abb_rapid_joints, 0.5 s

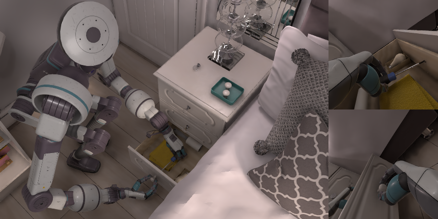R joints 26 38 -39 86 38 39 83, 493 -165 176, 46 89 0, 87 -45 -18, 21, tips 22 38 153, 33 80 155, 9 79 154. L joints 36 18 -30 109 5 -43 7, 604 16 193, 17 -8 -98, -86 47 -19, 25, tips 20 -34 153, 33 -77 154, 9 -80 154. Torso joints 86. Base. Camera 793 -895 2018, -15 55 -82, 97 23 -3
T_ROB_R: MoveAbsJ [26.0,37.8,-39.5,86.1,38.5,38.6,83.1], vmax, fine, tool0;
T_ROB_R: g_MoveTo 21.2;
T_ROB_R: Set_thumb [22.0,37.7,152.8];
T_ROB_R: Set_index [33.4,79.8,154.5];
T_ROB_R: Set_middle [9.3,78.9,154.2];
T_ROB_L: MoveAbsJ [35.7,18.0,-29.5,108.8,4.7,-42.9,6.8], vmax, fine, tool0;
T_ROB_L: g_MoveTo 24.7;
T_ROB_L: Set_thumb [20.5,-33.7,152.9];
T_ROB_L: Set_index [32.9,-77.5,154.3];
T_ROB_L: Set_middle [8.9,-80.2,153.9];
Set_torso [86.2];
Set_base [0.0,0.0,0.0];

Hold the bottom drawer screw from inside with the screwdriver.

T_ROB_R: MoveAbsJ [26.0,37.8,-39.5,86.0,38.5,38.7,83.1], vmax, fine, tool0;
T_ROB_R: g_MoveTo 6.1;
T_ROB_R: Set_thumb [25.3,72.8,138.8];
T_ROB_R: Set_index [30.3,59.7,147.5];
T_ROB_R: Set_middle [7.7,61.3,146.3];
T_ROB_L: MoveAbsJ [36.0,17.8,-29.7,109.0,4.9,-44.4,6.9], vmax, fine, tool0;
T_ROB_L: g_MoveTo 10.1;
T_ROB_L: Set_thumb [25.5,-72.8,137.8];
T_ROB_L: Set_index [30.7,-60.4,148.2];
T_ROB_L: Set_middle [7.9,-62.2,146.3];
